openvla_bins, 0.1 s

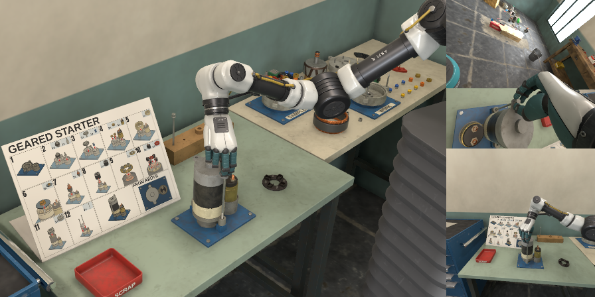R 4 50 1547, -5 83 55, 21 55 -81, 5, tips 15 36 124, 24 56 125, 7 56 126, -10 41 66, -21 39 59. Base. Camera 1107, 5 -83 -56

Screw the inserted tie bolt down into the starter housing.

129 128 128 125 160 151 0 128 129 128 128 127 128 128 128 128 128 128 128 128 128 128 128 128 128
